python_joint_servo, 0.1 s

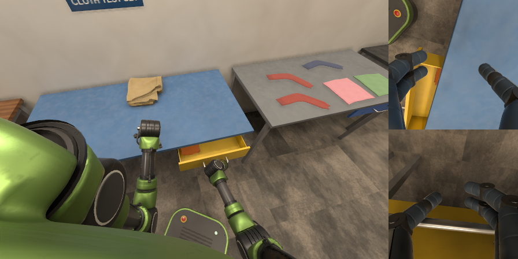R joints -39 4 73 135 66 100, 473 1 679, 17 11 -98, -73 68 -5, 30, tips 0 -24 146, 12 23 147, -12 23 147. L joints 17 -9 130 -19 -82 -156, 419 370 932, 5 5 -100, 70 71 7, 69, tips 0 44 146, 12 -42 147, -12 -43 147. Torso joints 638. Base. Head 20 55. Camera 100 25 1633, 54 20 -82, 34 -94 0
right.servo_j([-0.679, 0.073, 1.271, 2.353, 1.159, 1.752])
right.gripper.move(0.030)
right.move_thumb(0.000, -0.024, 0.146)
right.move_index(0.012, 0.023, 0.147)
right.move_middle(-0.012, 0.023, 0.147)
left.servo_j([0.304, -0.155, 2.276, -0.337, -1.425, -2.722])
left.gripper.move(0.069)
left.move_thumb(0.000, 0.044, 0.146)
left.move_index(0.012, -0.042, 0.147)
left.move_middle(-0.012, -0.043, 0.147)
torso.move(0.638)
base.move(0.000, 0.000, 0.000)
head.move(0.349, 0.959)

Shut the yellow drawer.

right.servo_j([-0.675, 0.135, 1.196, 2.351, 1.144, 1.755])
left.move_thumb(0.000, 0.043, 0.146)
